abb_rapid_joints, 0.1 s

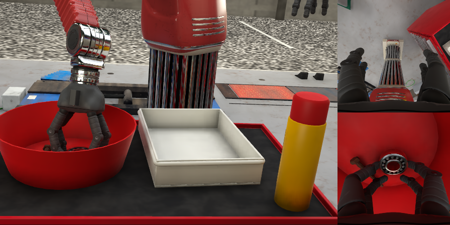R joints 13 100 -48 79 -87 45 140, 323 -789 1025, 15 -27 -95, 88 47 1, 56, tips 18 -36 147, 18 36 146, -18 22 145, -18 -22 145. L joints 111 13 -89 85 -70 97 -17, 472 -9 1307, 0 0 -100, 0 -100 0, 126, tips 18 74 147, 18 -74 147, -18 -74 147, -18 74 147. Torso joints 603. Camera 953 -1291 1413, -58 74 -34, 77 63 7
T_ROB_R: MoveAbsJ [12.9,99.9,-47.9,79.1,-87.2,45.1,140.2], vmax, fine, tool0;
T_ROB_R: g_MoveTo 56.0;
T_ROB_R: Set_thumb [18.4,-36.1,146.6];
T_ROB_R: Set_index [18.4,35.8,146.5];
T_ROB_R: Set_middle [-18.4,22.5,144.8];
T_ROB_R: Set_ring [-18.4,-22.5,144.8];
T_ROB_L: MoveAbsJ [110.8,13.1,-89.2,85.2,-70.5,96.9,-16.6], vmax, fine, tool0;
T_ROB_L: g_MoveTo 126.1;
T_ROB_L: Set_thumb [18.4,74.0,146.6];
T_ROB_L: Set_index [18.4,-74.0,146.6];
T_ROB_L: Set_middle [-18.4,-74.0,146.6];
T_ROB_L: Set_ring [-18.4,74.1,146.5];
Set_torso [603.0];

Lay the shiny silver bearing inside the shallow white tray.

T_ROB_R: MoveAbsJ [12.9,100.0,-47.9,79.2,-87.2,45.1,140.3], vmax, fine, tool0;
T_ROB_R: g_MoveTo 39.7;
T_ROB_R: Set_thumb [18.4,1.9,131.6];
T_ROB_R: Set_index [18.4,-17.2,120.5];
T_ROB_R: Set_middle [-18.4,-17.5,121.8];
T_ROB_R: Set_ring [-18.4,17.5,121.8];
T_ROB_L: MoveAbsJ [110.9,13.1,-89.2,85.3,-70.4,96.9,-16.5], vmax, fine, tool0;
